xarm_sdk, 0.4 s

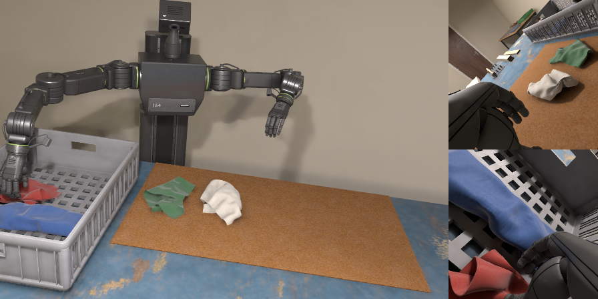R 596 -516 57, -24 8 -97, 91 -33 -25, 35, tips 13 15 105, 18 63 105, 3 63 105, -10 64 102, -23 66 92. L 448 322 187, 13 -11 -99, -78 61 -17, 40, tips 13 -13 104, 18 -66 105, 3 -65 105, -11 -66 102, -23 -68 92. Base. Camera 1901 -265 807, -87 25 -41, 23 97 10
right.set_servo_cartesian([596.4, -516.5, 57.3, -165.6, 0.2, 70.2])
right.set_gripper_position(372)
right.move_thumb(12.8, 15.3, 104.6)
right.move_index(18.1, 63.2, 104.9)
right.move_middle(3.4, 63.1, 105.2)
right.move_ring(-10.4, 63.6, 102.2)
right.move_little(-23.1, 65.6, 91.5)
left.set_servo_cartesian([448.1, 322.2, 187.4, -170.2, -0.1, -127.9])
left.set_gripper_position(422)
left.move_thumb(12.7, -12.9, 104.4)
left.move_index(18.0, -65.6, 105.0)
left.move_middle(3.3, -65.4, 105.3)
left.move_ring(-10.7, -66.3, 102.4)
left.move_little(-23.2, -67.7, 91.8)
base.move(0.0, 0.0, 0.0)

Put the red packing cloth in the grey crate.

right.set_servo_cartesian([579.1, -492.4, 98.8, -171.5, 0.2, 71.2])
right.set_gripper_position(374)
right.move_thumb(12.7, 15.4, 104.6)
right.move_index(17.6, 64.2, 104.6)
right.move_middle(3.6, 63.9, 105.6)
right.move_ring(-10.3, 63.0, 102.2)
left.set_servo_cartesian([447.7, 322.1, 187.7, -170.2, -0.2, -127.9])
left.move_thumb(12.7, -13.0, 104.4)
left.move_index(17.8, -65.1, 105.8)
left.move_middle(3.4, -65.8, 105.1)
left.move_ring(-10.1, -66.5, 101.8)
left.move_little(-22.9, -67.7, 91.9)
